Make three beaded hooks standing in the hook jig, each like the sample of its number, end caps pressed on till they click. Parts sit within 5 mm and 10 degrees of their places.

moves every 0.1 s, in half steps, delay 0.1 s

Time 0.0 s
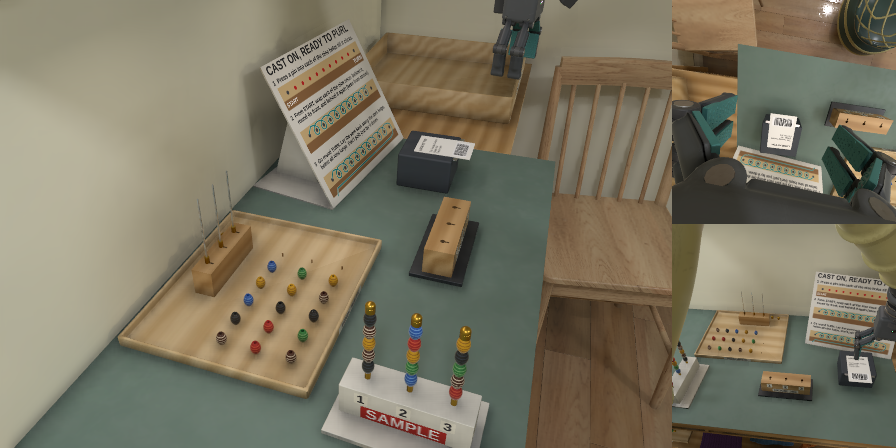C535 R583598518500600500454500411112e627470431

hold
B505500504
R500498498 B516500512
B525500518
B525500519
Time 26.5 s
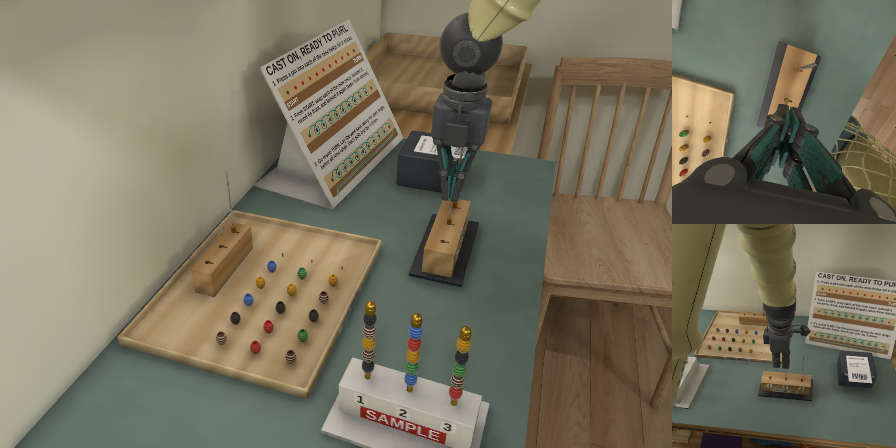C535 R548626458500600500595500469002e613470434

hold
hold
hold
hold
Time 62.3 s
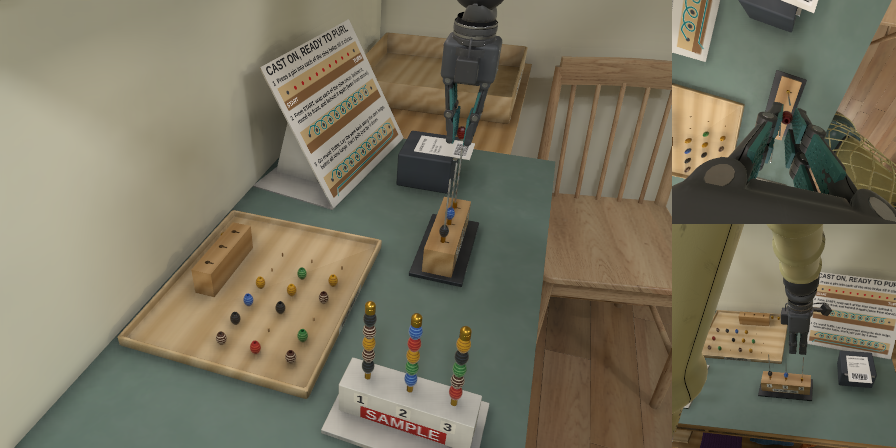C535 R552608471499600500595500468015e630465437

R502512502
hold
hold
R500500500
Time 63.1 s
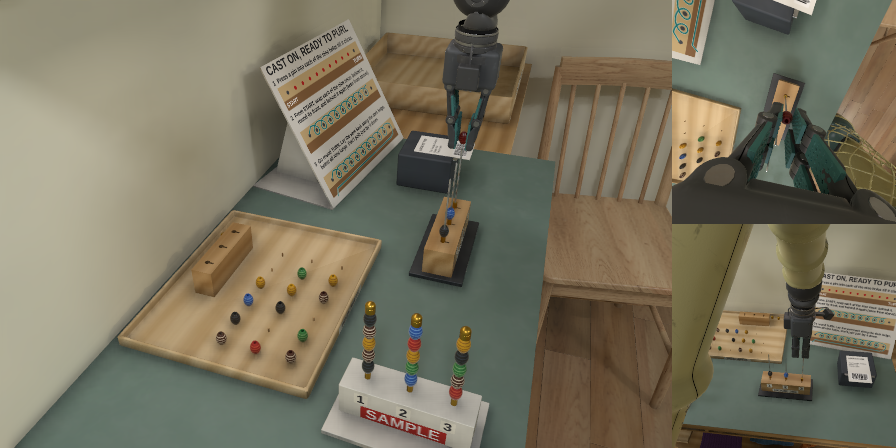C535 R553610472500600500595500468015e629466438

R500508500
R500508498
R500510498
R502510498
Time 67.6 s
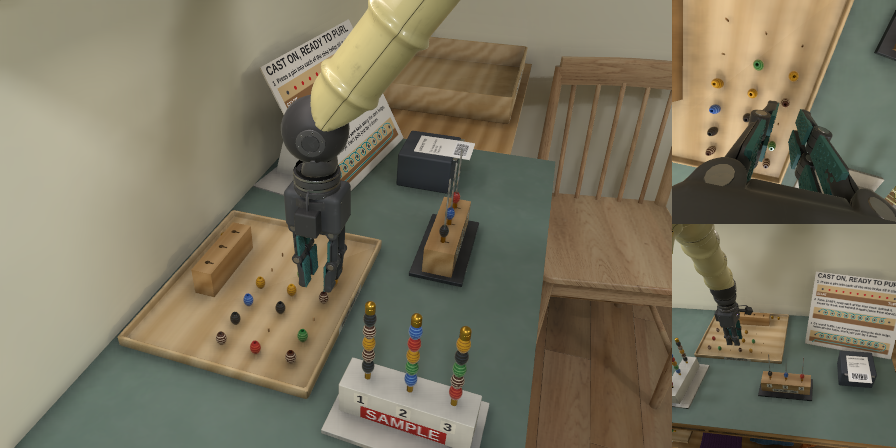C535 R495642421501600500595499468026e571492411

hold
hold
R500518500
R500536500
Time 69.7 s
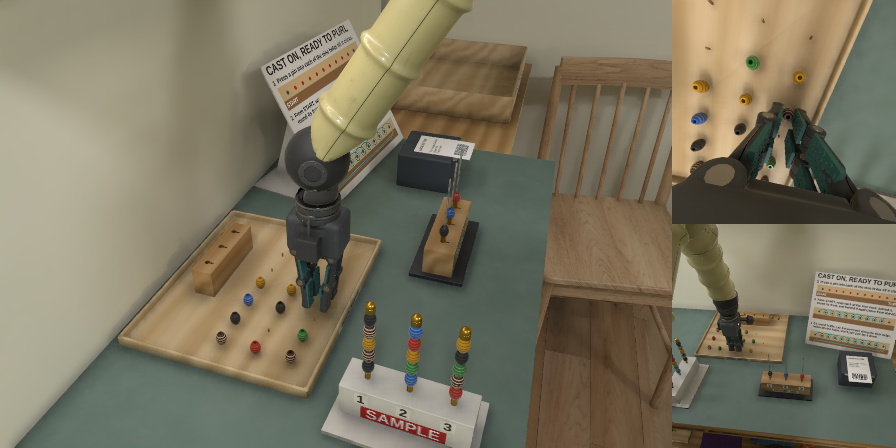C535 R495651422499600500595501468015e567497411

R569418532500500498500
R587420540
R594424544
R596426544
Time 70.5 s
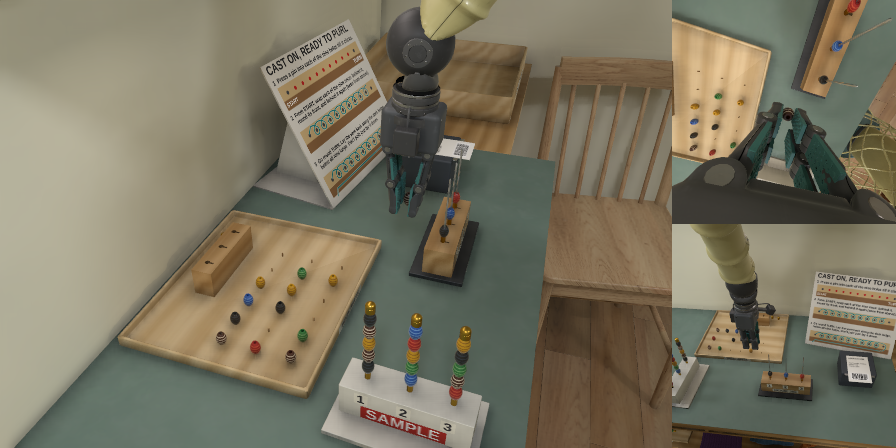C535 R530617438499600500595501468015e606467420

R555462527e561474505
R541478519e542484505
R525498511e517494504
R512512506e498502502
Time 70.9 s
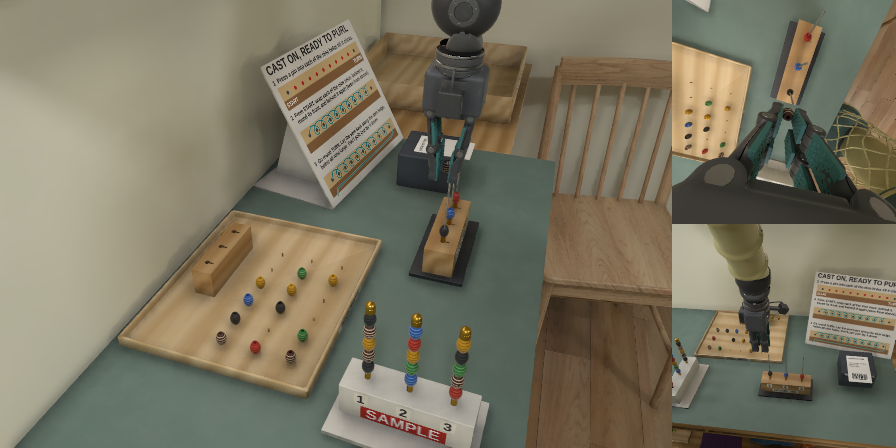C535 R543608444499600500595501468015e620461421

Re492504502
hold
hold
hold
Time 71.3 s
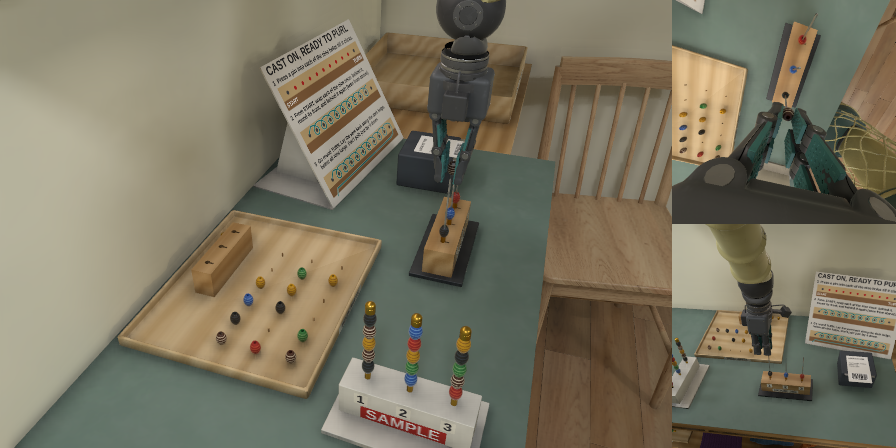C535 R544610445500600500595500468015e620461422

hold
R498502500
R498504500
R498506500
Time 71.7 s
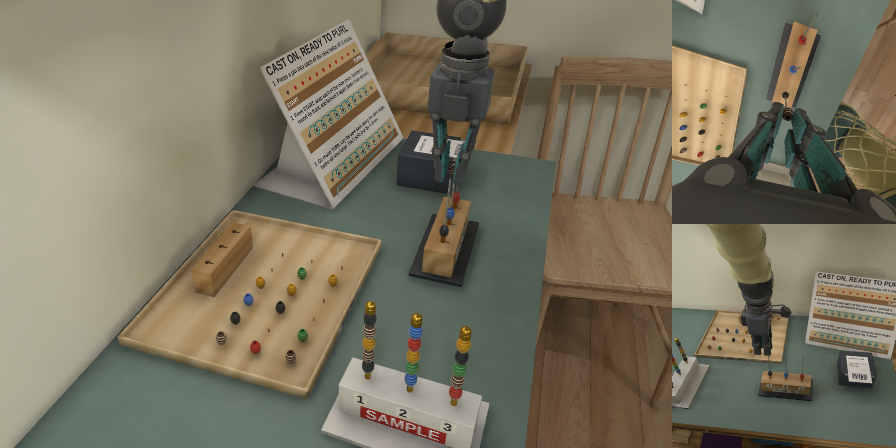C535 R544610445500600500595500468015e620462422

R498508498
R500510498
R500510500
R500510500
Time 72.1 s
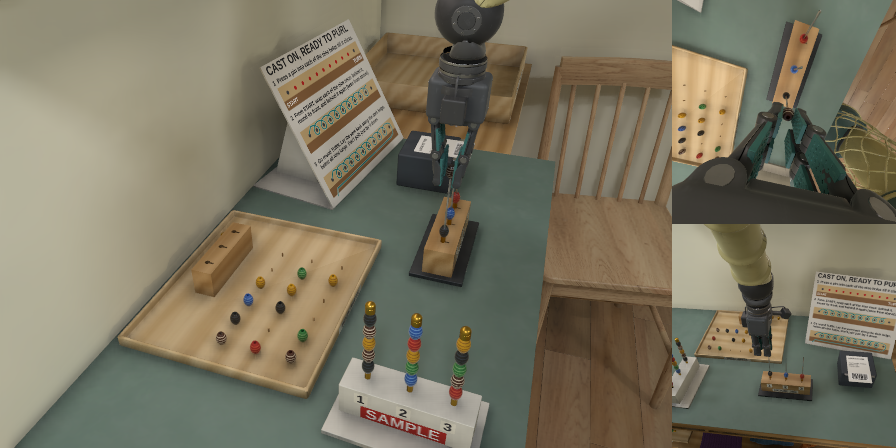C535 R544612445500600500595500468015e618462422

R500510500
hold
hold
hold
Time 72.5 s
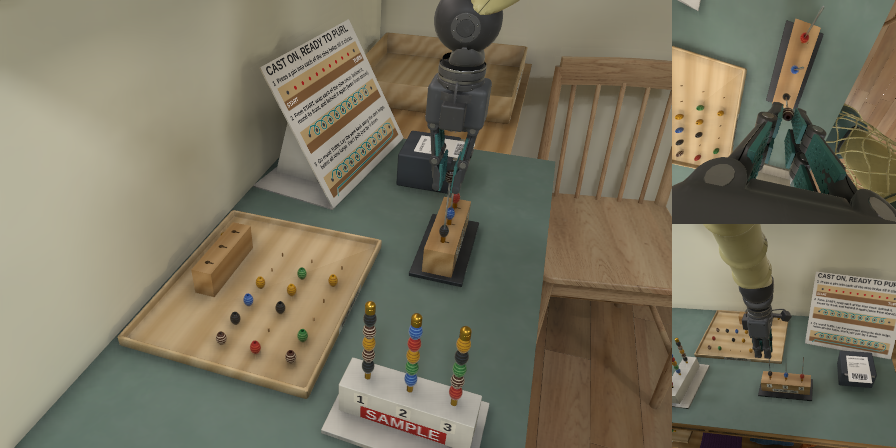C535 R544614445500600500595500468015e617463423

R500518498
R500538498
R500554500
R500562500
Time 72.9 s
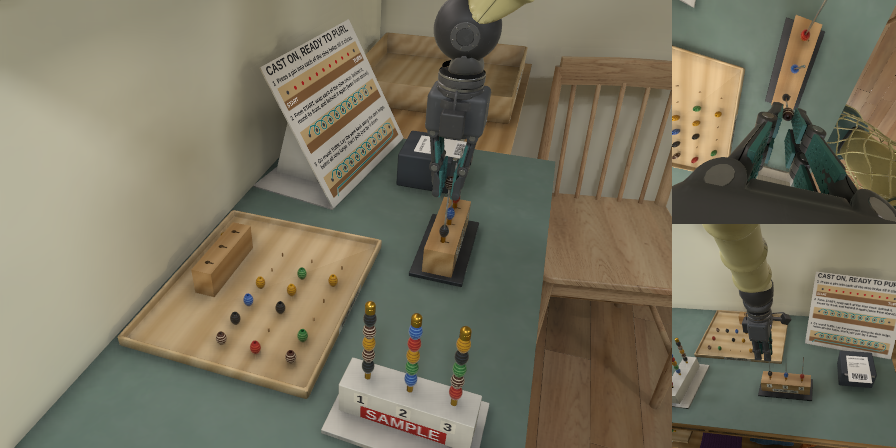C535 R544618445500600500595500468015e614465424

R500560500
R500552498
R502538498
R502524500500498500511
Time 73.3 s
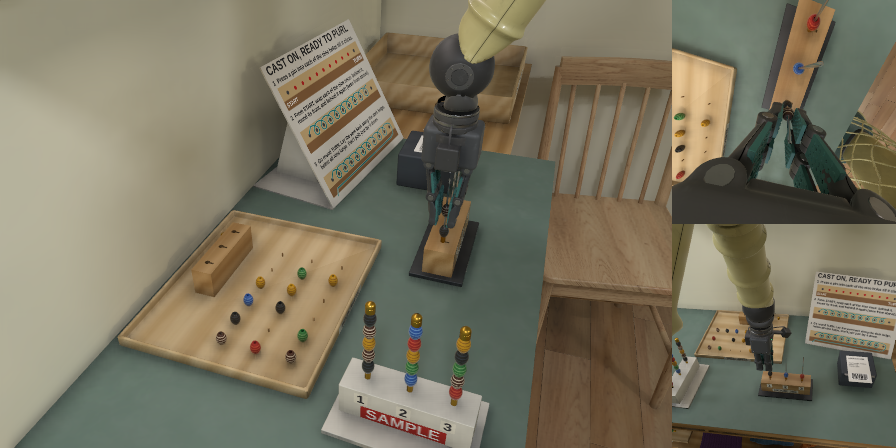C535 R543631445500600500595500468015e605471427

hold
R500502498
hold
hold
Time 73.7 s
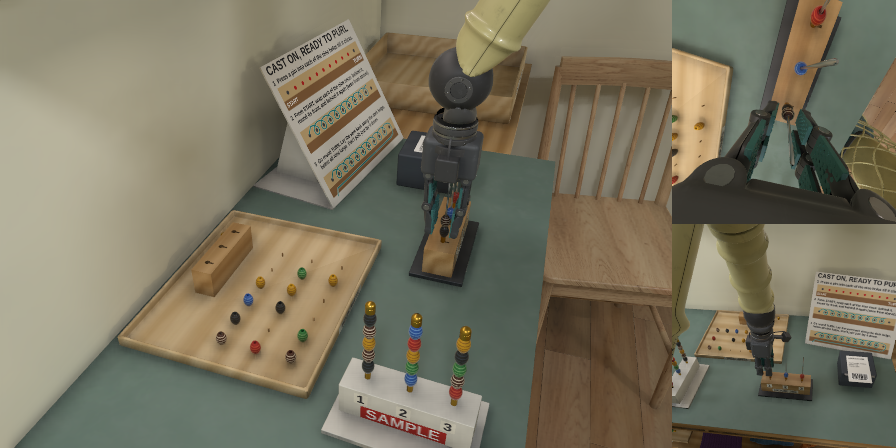C535 R544634445500600500595500468026e603473428

hold
hold
R500476500
R500448500e535470482
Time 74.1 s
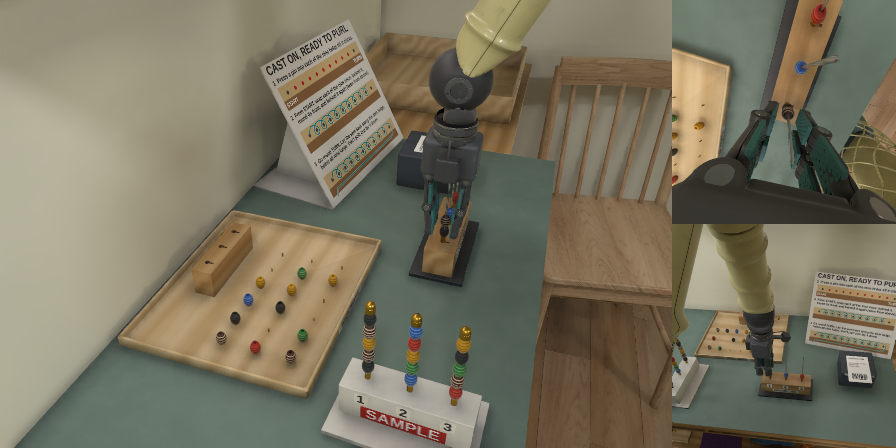C535 R544634445500600500595500468026e603473428

R500412500
R500388498
R491380496
R479388497
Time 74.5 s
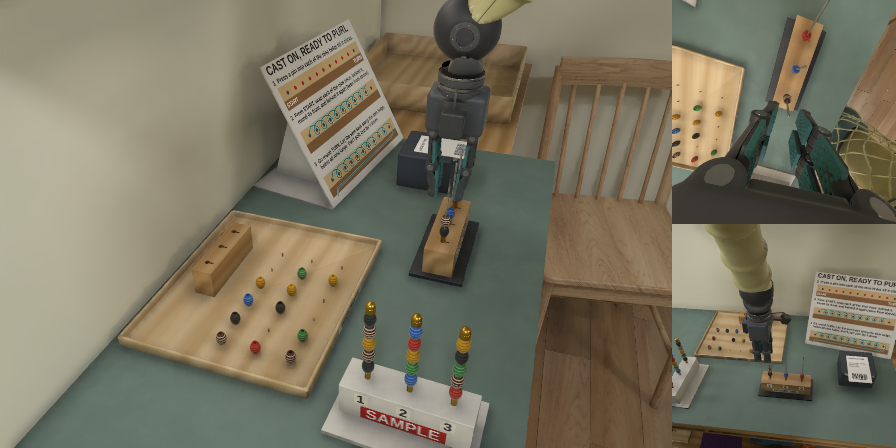C535 R543613445500600500595500468026e615464424

R460418497
R443454492
R418500490
R401536489e409538496
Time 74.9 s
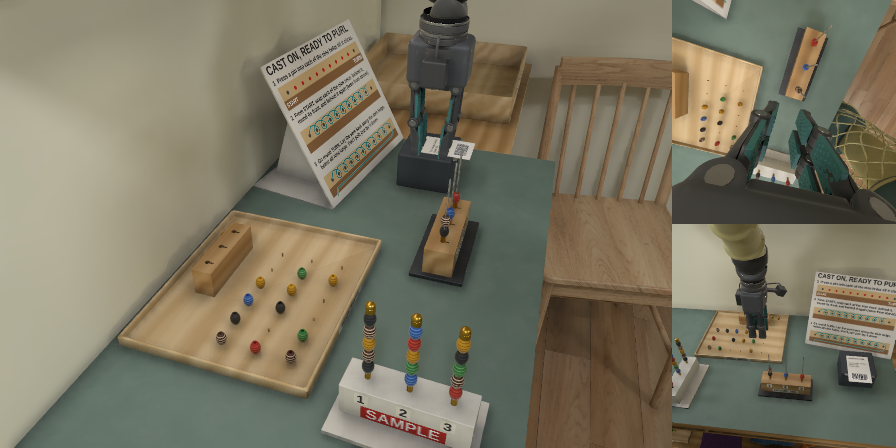C535 R533598443500600500595500469026e622460420

R395568487
R396584486
R401594487
R403598489
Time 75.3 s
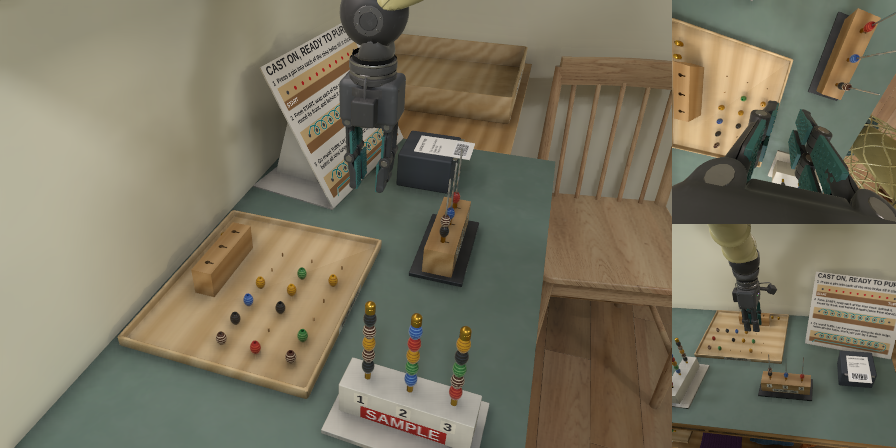C535 R511613440501600500595499468026e599471420

R407596488
R413590487
R428578490
R447566493
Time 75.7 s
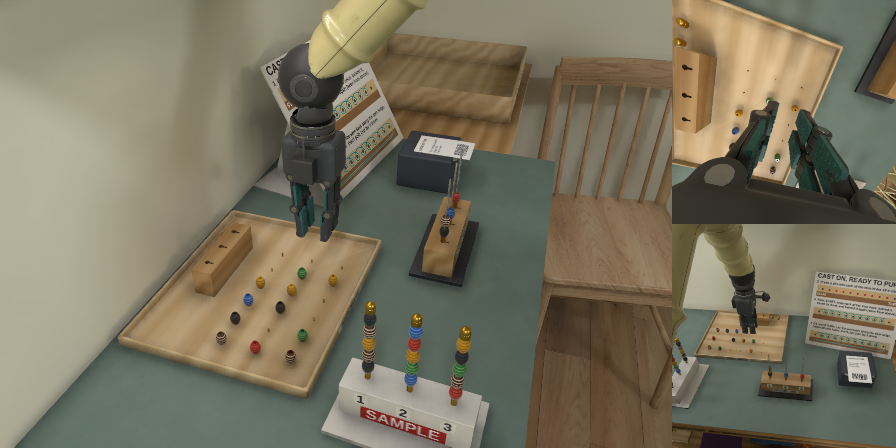C535 R491633438501600500595498468026e577489421

R470548496
R487532499
R498516500
hold
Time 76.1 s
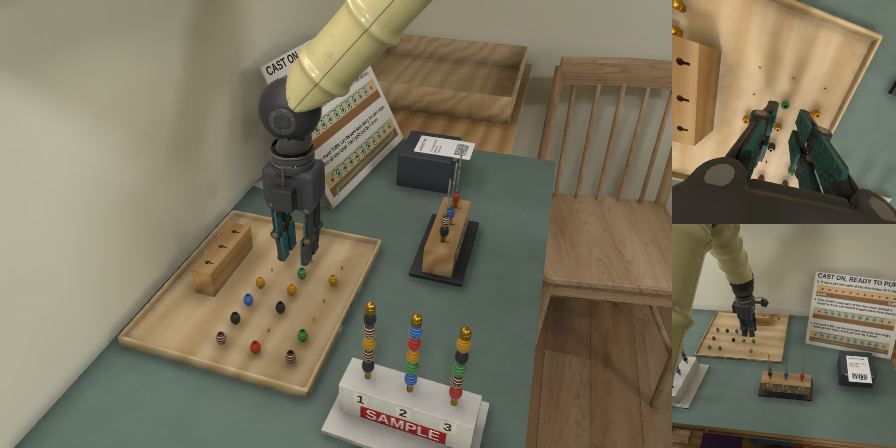C535 R486642437501600500595499468026e569499421

hold
hold
R500516500
R498534500e483520496
R498548500
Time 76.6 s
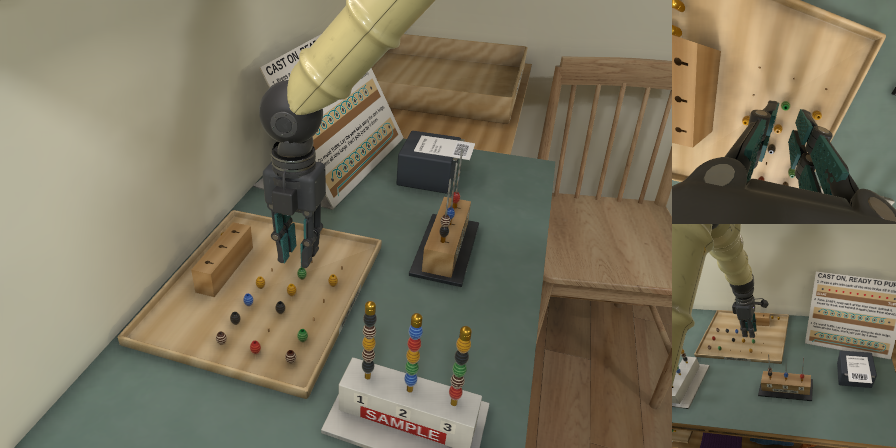C535 R486644437500600500595500468026e568500421

R498550498
R502538500
R502522500
R500510500
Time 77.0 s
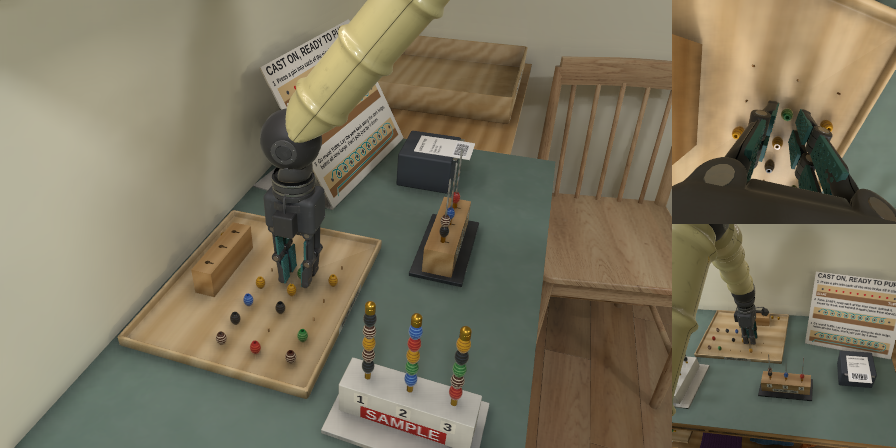C535 R485654437501600500595499468026e564506422

hold
hold
hold
R502498498500500502485
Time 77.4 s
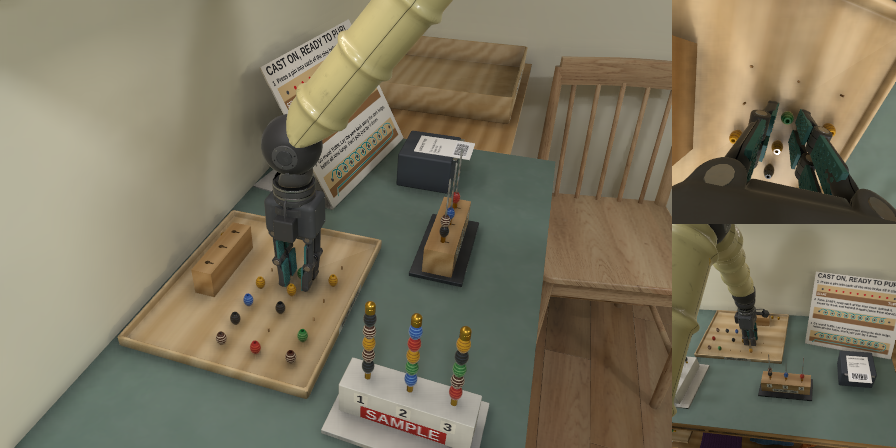C535 R485655438500600500595500468026e563507422

hold
R500500500
hold
R500488500
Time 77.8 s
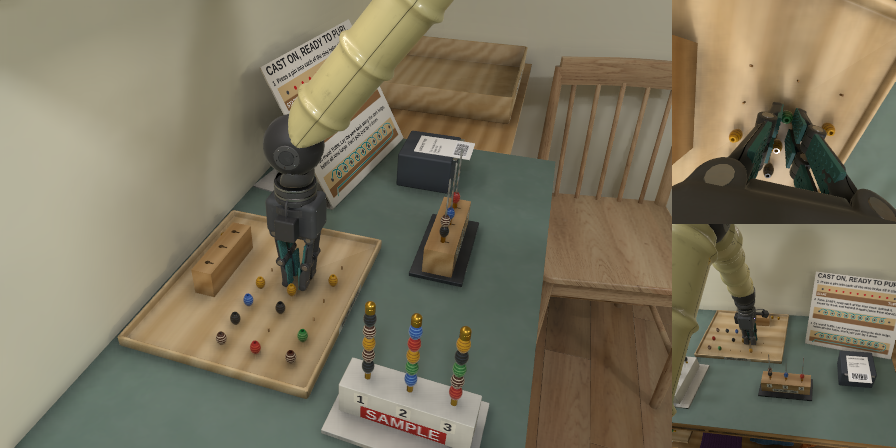C535 R485655437500600500595500468015e564507422

R500468500500500500494
R502438500
R508408500
R524392507
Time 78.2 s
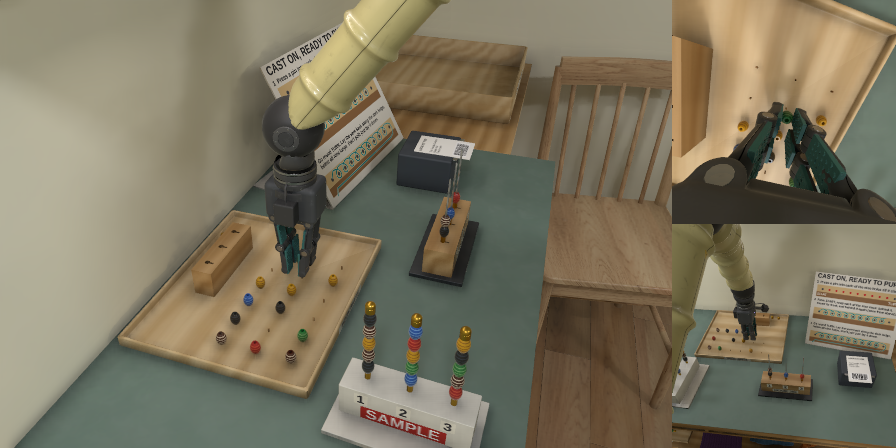C535 R486646438499600500595501468015e567502421

R549390516
R571400523
R587410530e587424505
R598424533
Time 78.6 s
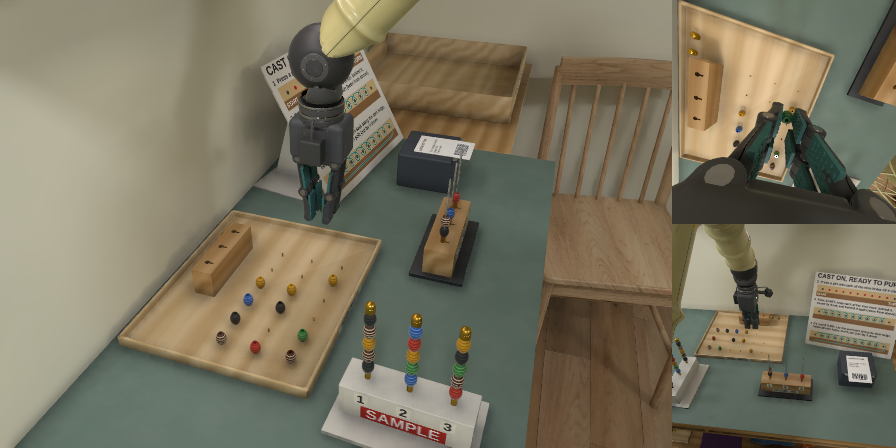C535 R498623441499600500595501468015e582485422

R606434534
R613448538
R617460539
R615474540
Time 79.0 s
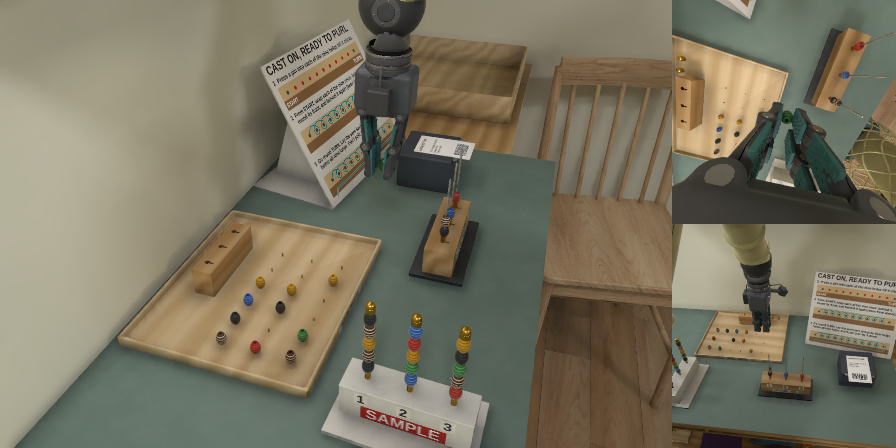C535 R521609449498600500595502468015e604470424

R611488537
R597498531
R577506524
R551514515
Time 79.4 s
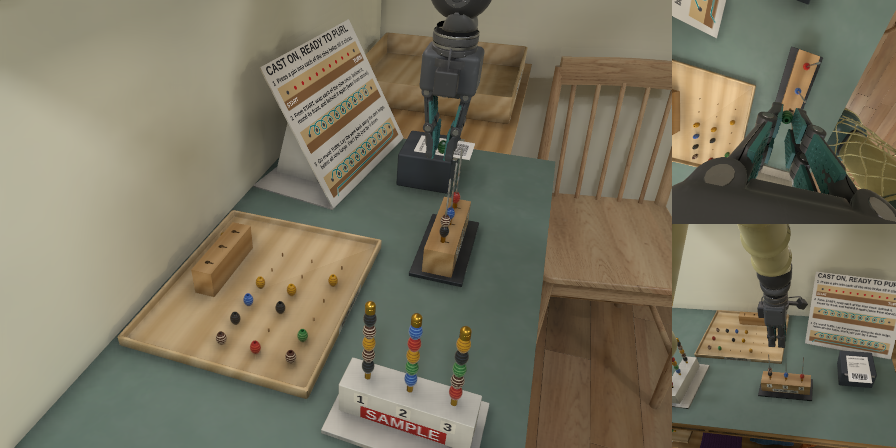C535 R544607457499600500595501468015e623463429

R524520507
R507516503
R500508502
hold
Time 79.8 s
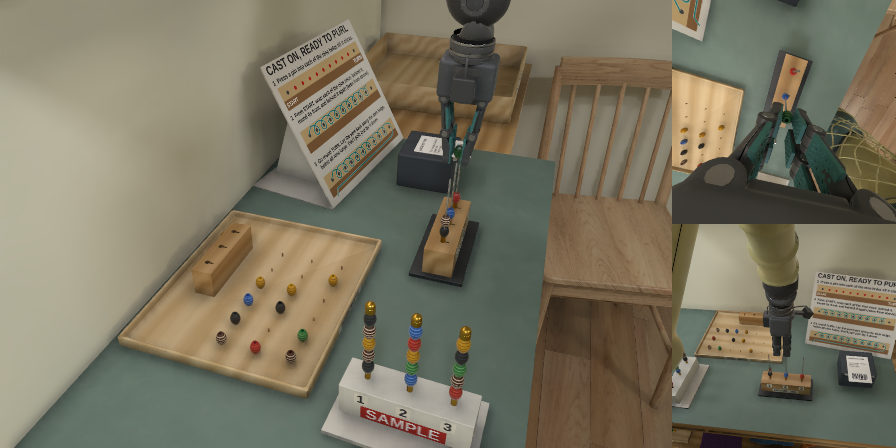C535 R549610459500600500595500468015e626463431

hold
hold
hold
R498502498
R498504498
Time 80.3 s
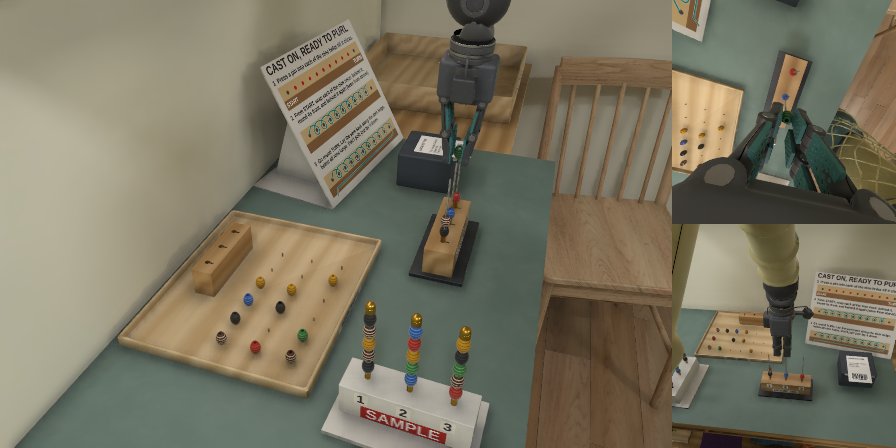C535 R549610459500600500595500468015e625463431

R498508498
R500510500
R500510500
R500508500
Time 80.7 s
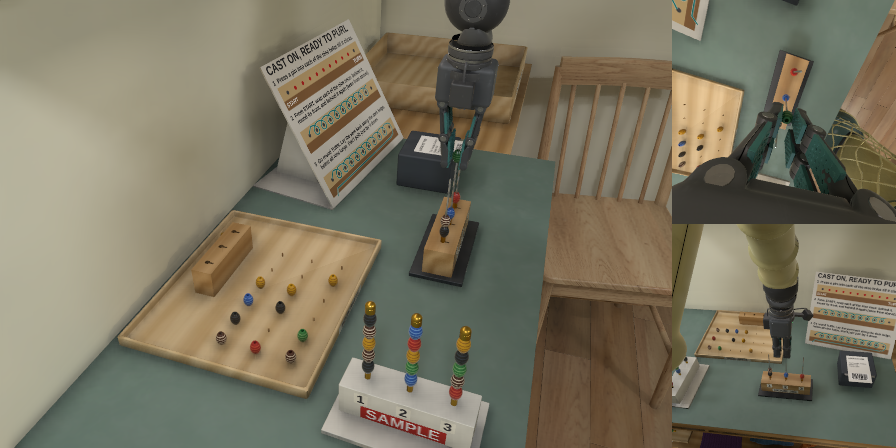C535 R548612459500600500595500468015e624464431

R500508498
R500508498
hold
hold
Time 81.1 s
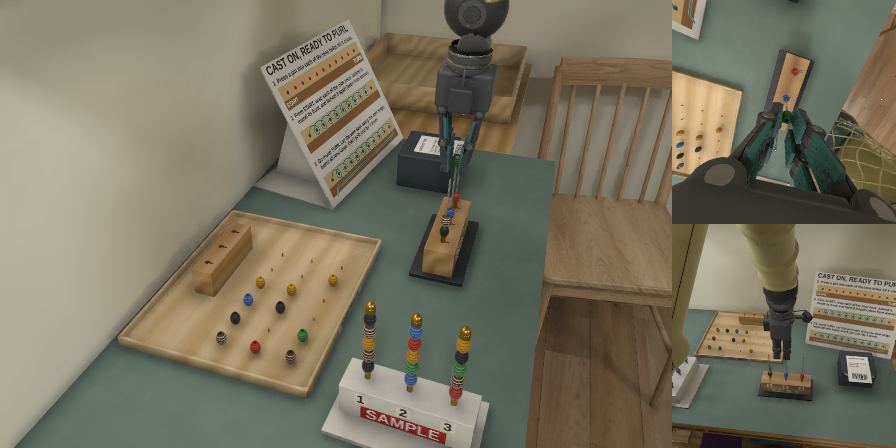C535 R548614459500600500595500468015e623465432

hold
R502516500
R500536500e470512503
R500554500e459520507
R500562498e456526514
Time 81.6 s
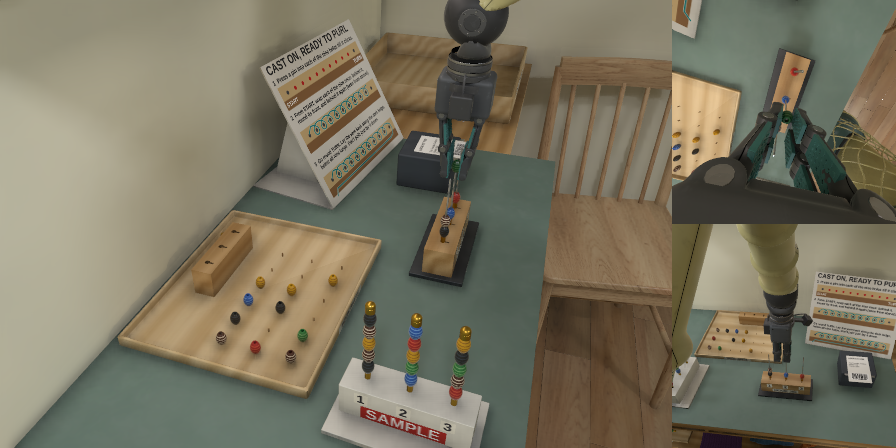C535 R549618459500600500595500468015e620466433

R502560500e458528515
R502552500e464526514
R502538498e476520510
R500524498500502500511e485514505
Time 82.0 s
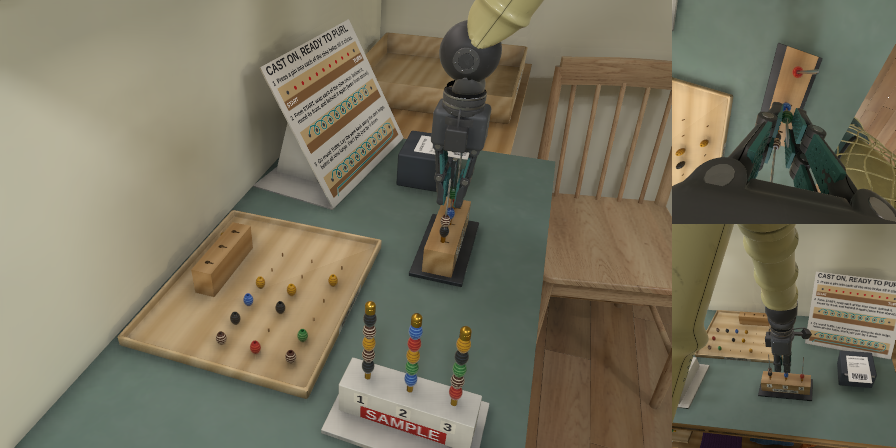C535 R549631459500600500595500468015e610472436

hold
R500500500
hold
hold
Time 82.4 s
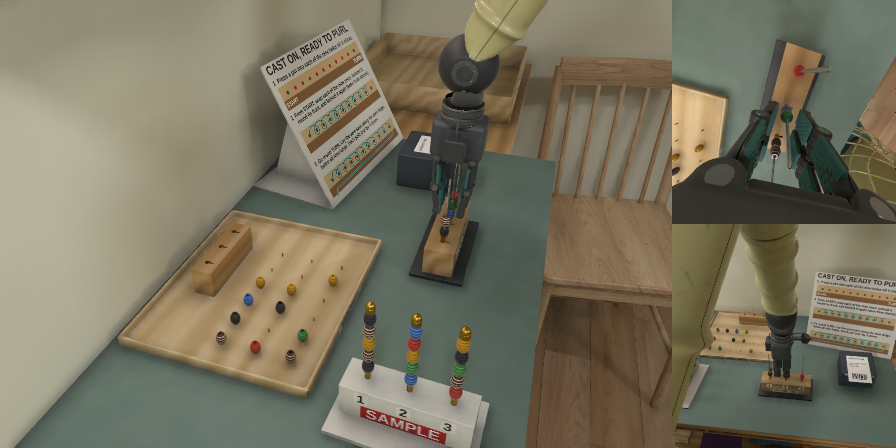C535 R548634459500600500595500468026e609474437

R500500500
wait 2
R500476498
R500448498
R502416498
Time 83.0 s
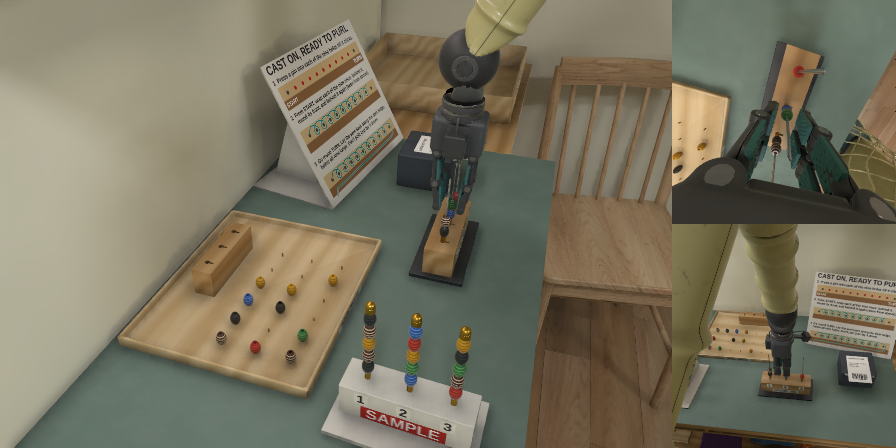C535 R548630459500600500595500468026e610473436

R500390498
R497380495
R489384488
R473410473
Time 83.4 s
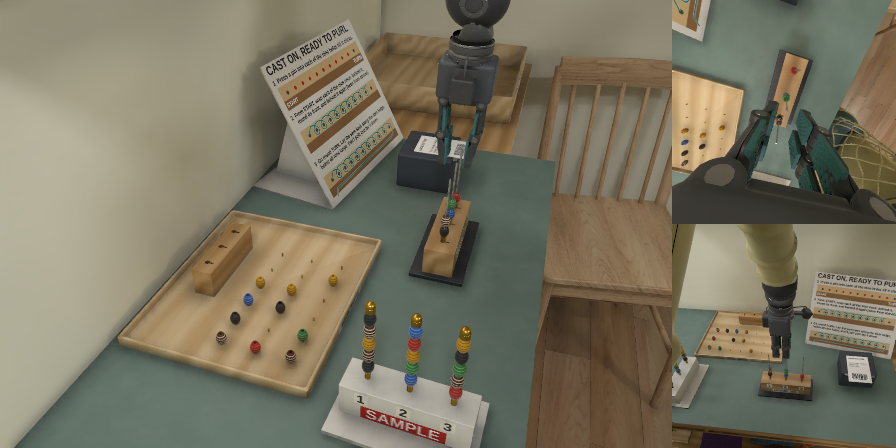C535 R548607458499600500595501468026e625463430

R457446454e494484456
R438492434e452498458
R423526421e424512462
R417550414
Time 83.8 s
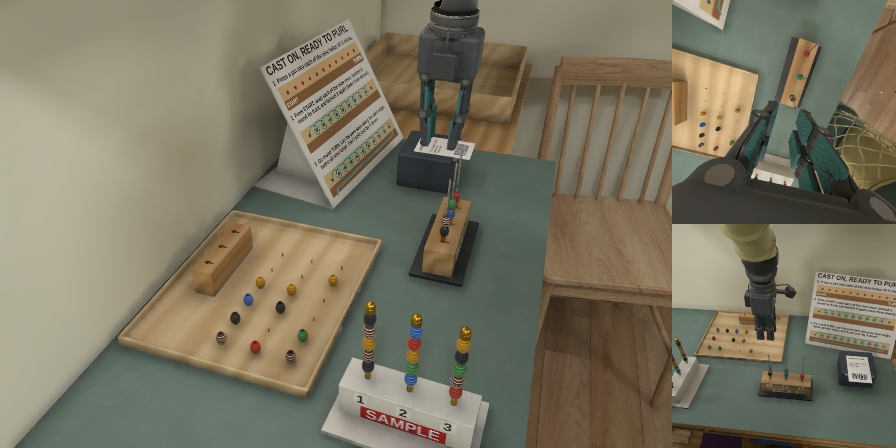C535 R537598447500600500595500468026e625459421

R417560412
R417564412
R417564412
R419566412
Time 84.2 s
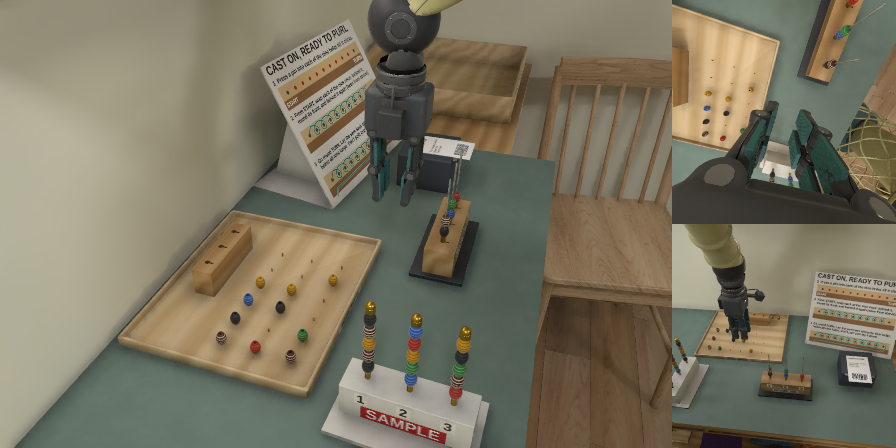C535 R519611428501600500595499468026e604466413

R419566412
R419564412e412552446
R417564412
R419562414
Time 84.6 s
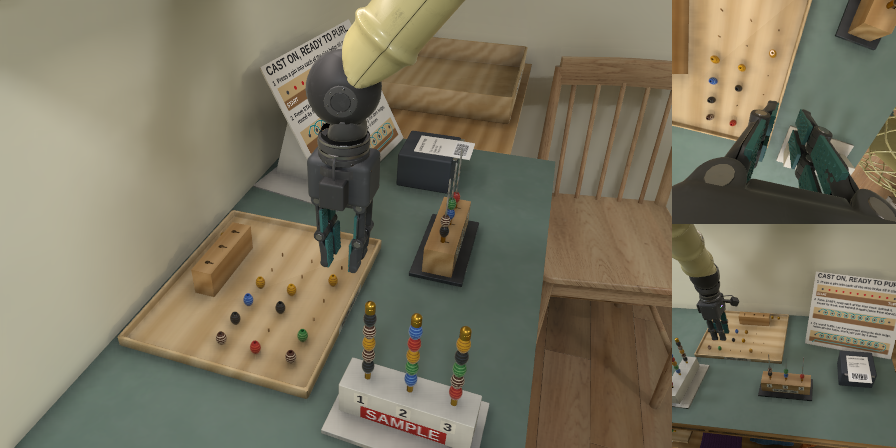C535 R501625409501600500595499468026e584477402

R425560421
R440554435
R454546451
R473536471
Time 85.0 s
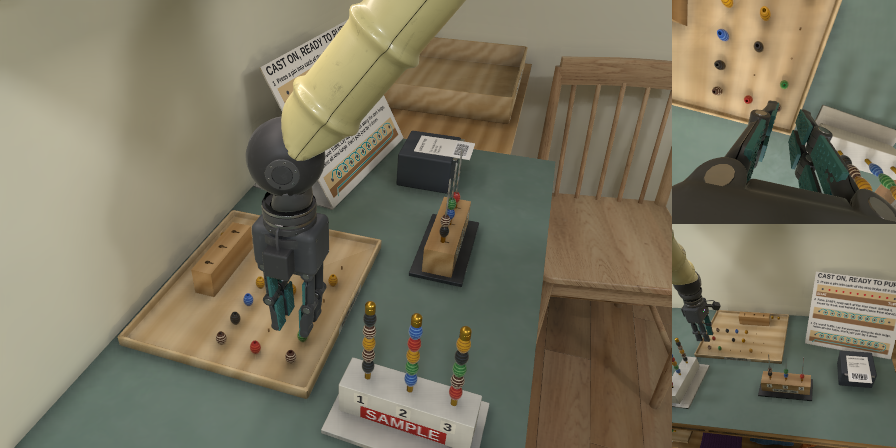C535 R487638393501600500595499468026e568490392

R489528488
R498514498
hold
hold
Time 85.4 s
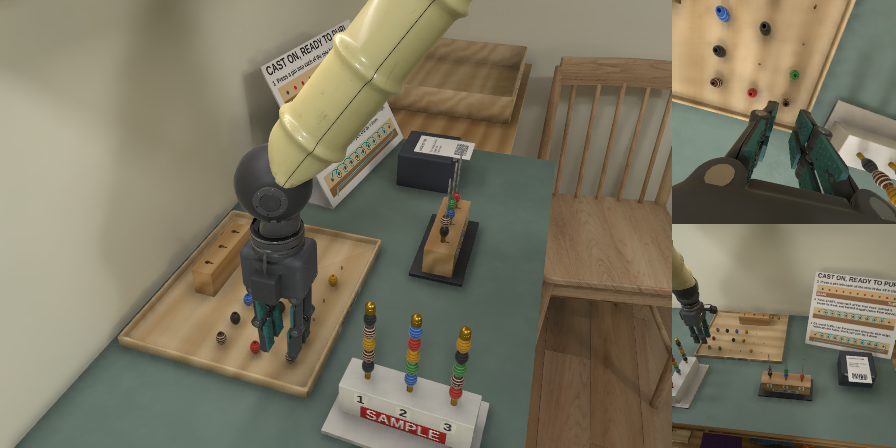C535 R484643390500600500595500468026e564495390

hold
R500518500
R498536500
R498548500
R498548500
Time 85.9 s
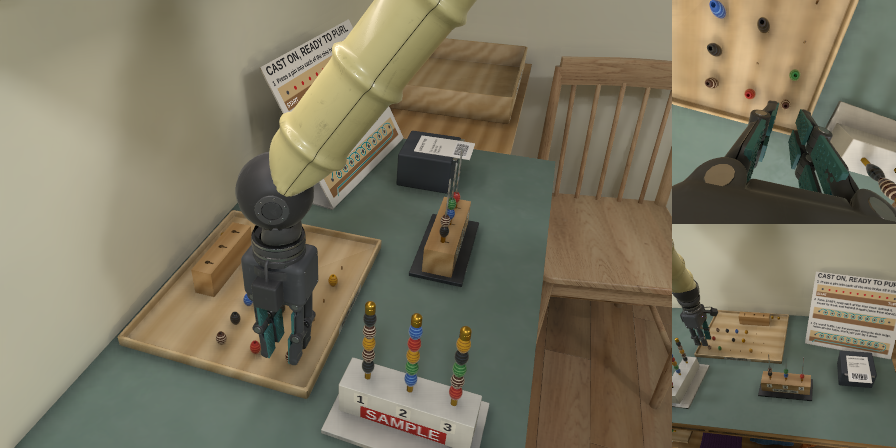C535 R484647390500600500595500468026e562497390

R500538500
R500524500
hold
hold
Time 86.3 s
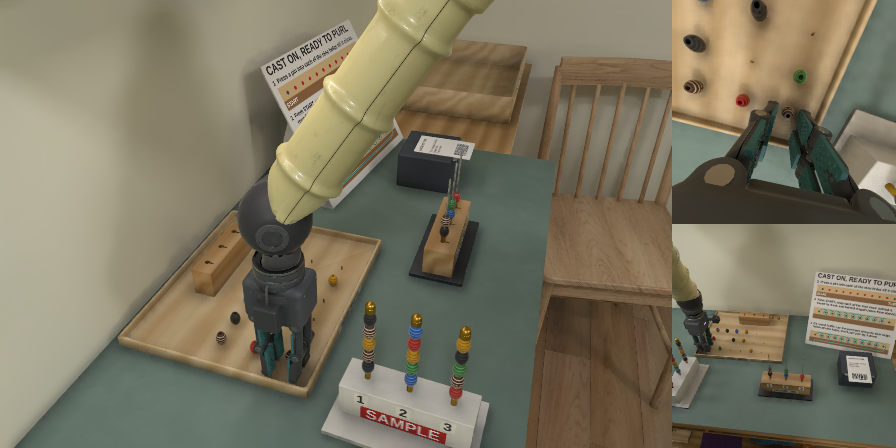C535 R484655390500600500595500467026e558503391

R500498500
hold
R500500500500498500485
hold
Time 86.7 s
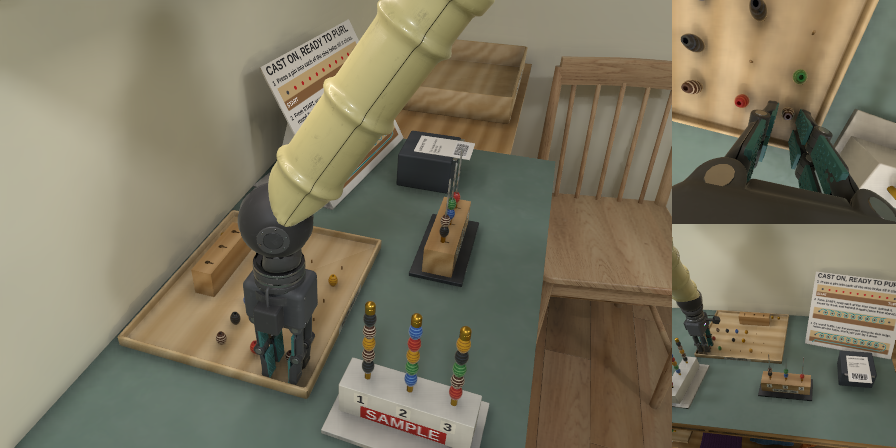C535 R484655390500600500595500468026e558503391

hold
hold
hold
hold
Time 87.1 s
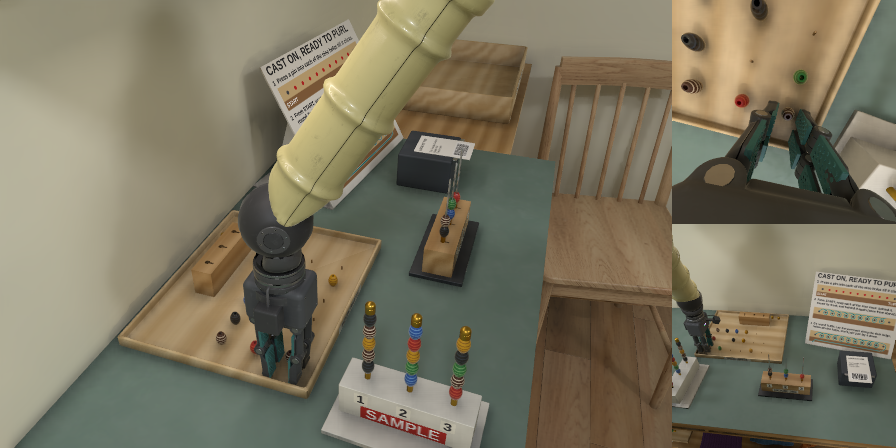C535 R484655390500600500595500468020e558503391

R500500500500500500494
hold
R500496500
R502478500e510486488
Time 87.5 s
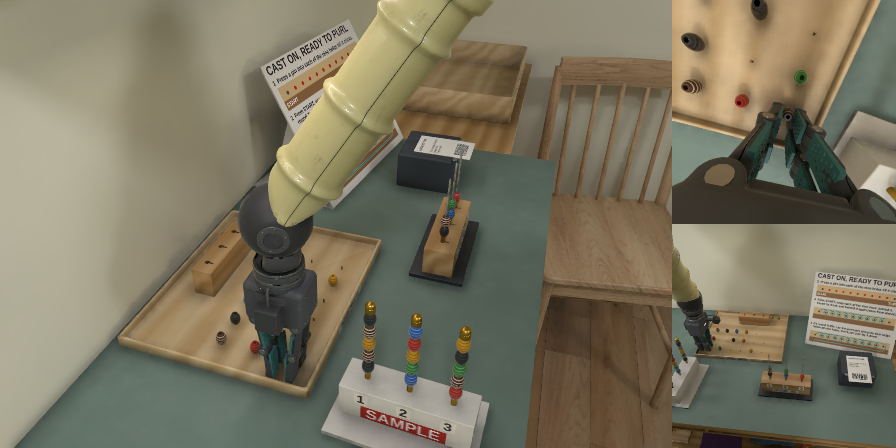C535 R484655390500600500595500468015e558503391

R505456503e520470489
R518434518e537452510
R534420542e551438527
R553418562e564432539
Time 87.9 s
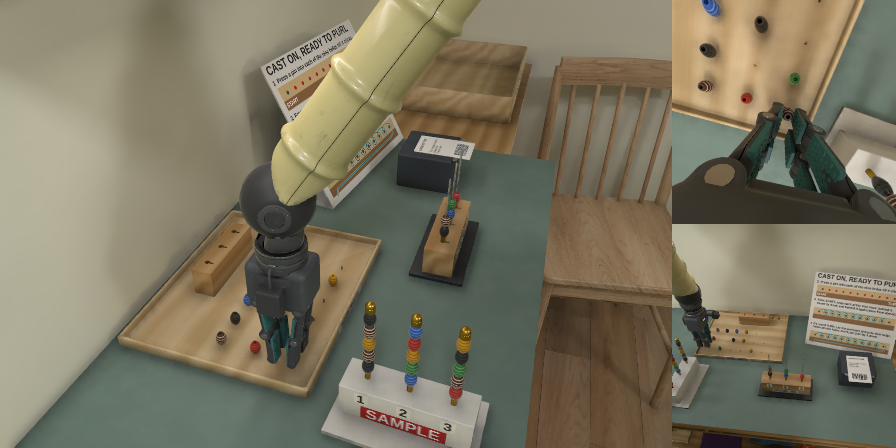C535 R485647392500600500595501468015e563496390

R564418574e572430547
R569422579e577434550
R572424582e581438550
R572426584e583444549
